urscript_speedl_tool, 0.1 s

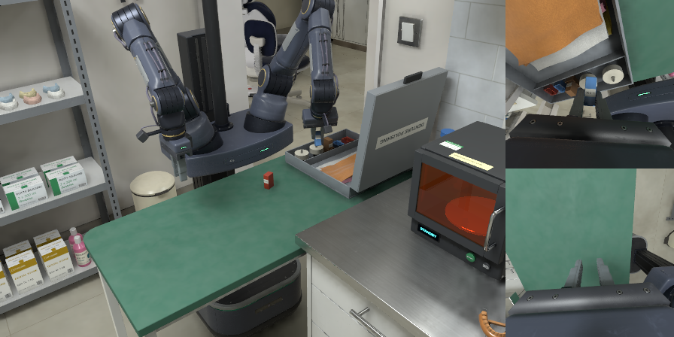R -248 644 1162, 0 100 0, -54 0 84, 27. L 181 691 1472, -2 88 48, -100 1 -5, 19. Base. Camera 804, -3 48 88, 100 6 0

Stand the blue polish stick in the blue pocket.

speedl(in_tool([0.000, 0.000, 0.000, 0.00, 0.00, 0.00]), a=5) # right
rq_move(192) # right
speedl(in_tool([-0.039, -0.045, 0.018, -0.24, -0.24, -0.42]), a=5) # left
rq_move(255) # left
set_base([0.000, 0.000, 0.00])
